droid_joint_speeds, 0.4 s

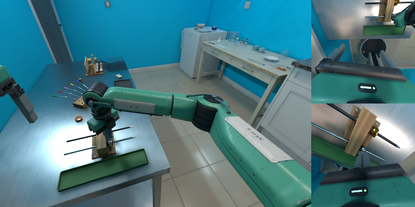R joints 82 -1 -83 77 -99 95 27, 567 137 82, -1 0 -100, 77 -64 -1, 2. L joints 145 62 -118 119 122 -98 53, 431 312 327, 0 0 -100, 0 -100 0, 110. Torso joints 554. Camera 141 -8 560, 79 -10 -60, -12 -99 0

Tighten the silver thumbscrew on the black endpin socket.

[-0.08, -0.01, 0.10, 0.01, -0.11, 0.08, 1.94, 1.00, 0.00, 0.00, 0.00, 0.00, 0.00, 0.00, 0.00, 0.00, 0.000]
